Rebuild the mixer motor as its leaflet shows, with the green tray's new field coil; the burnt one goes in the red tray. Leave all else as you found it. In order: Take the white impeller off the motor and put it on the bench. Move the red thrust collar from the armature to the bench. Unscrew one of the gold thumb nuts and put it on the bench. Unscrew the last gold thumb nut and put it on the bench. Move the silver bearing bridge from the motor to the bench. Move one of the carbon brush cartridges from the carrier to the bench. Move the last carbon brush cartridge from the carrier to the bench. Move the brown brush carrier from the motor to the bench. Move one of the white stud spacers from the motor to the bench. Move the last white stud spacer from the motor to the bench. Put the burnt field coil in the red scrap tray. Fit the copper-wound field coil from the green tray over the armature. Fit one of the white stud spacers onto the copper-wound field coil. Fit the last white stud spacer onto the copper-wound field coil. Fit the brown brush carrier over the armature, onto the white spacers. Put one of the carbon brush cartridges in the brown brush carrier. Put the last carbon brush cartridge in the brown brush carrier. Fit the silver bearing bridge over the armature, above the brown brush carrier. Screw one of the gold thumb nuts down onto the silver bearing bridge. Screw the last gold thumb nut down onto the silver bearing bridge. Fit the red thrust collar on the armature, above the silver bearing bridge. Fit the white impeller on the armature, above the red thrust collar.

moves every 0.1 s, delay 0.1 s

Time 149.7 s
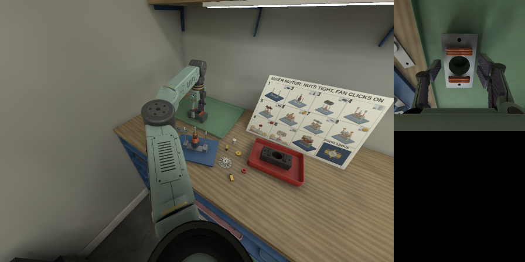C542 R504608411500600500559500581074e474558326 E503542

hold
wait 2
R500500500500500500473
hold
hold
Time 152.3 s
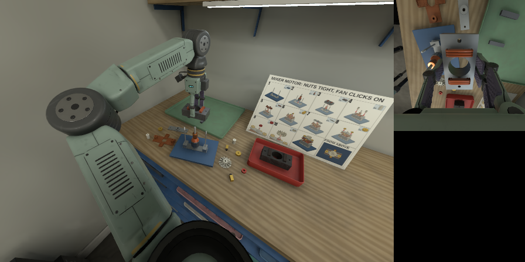C542 R502575367500600500539500592058e446537300 E503542

R498488463499495500500
R499494472499495500500
R499500480499496500500
R499503489500497499500
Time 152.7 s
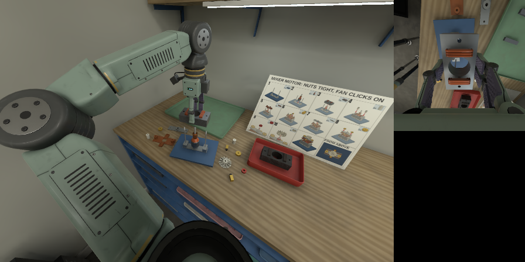C542 R501571352500600500531500595058e440533290 E503542

R500503495
hold
hold
hold
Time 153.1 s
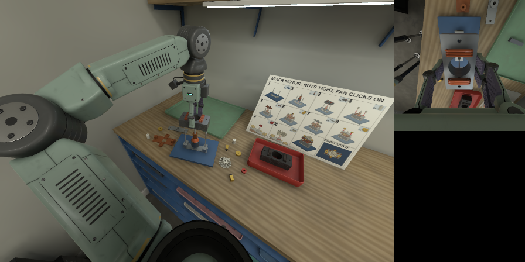C542 R501573349500600500529500596058e438534287 E503542

R500497499
hold
R500500500
R500505500e498506503
R500510500
R500511500
